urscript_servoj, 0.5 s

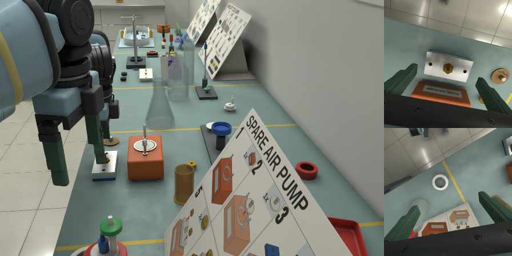R joints 151 1 -87 76 -63 99 -101, 456 63 208, 0 0 -100, 0 100 0, 110. L joints -26 106 73 131 105 -94 72, 378 328 69, 0 0 -100, -27 96 0, 110. Torso joints 319. Base. Camera 695 -375 494, -13 88 -45, 99 15 2
servoj([2.6434, 0.0143, -1.5201, 1.3349, -1.0948, 1.7327, -1.7693]) # right
rq_move(0) # right
servoj([-0.4495, 1.8435, 1.2696, 2.2885, 1.8254, -1.6487, 1.2516]) # left
rq_move(1) # left
set_torso([0.319])
set_base([0.000, 0.000, 0.0000])

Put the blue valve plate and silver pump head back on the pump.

servoj([-0.4932, 1.8331, 1.2175, 2.3060, 1.7552, -1.5870, 1.2498]) # left
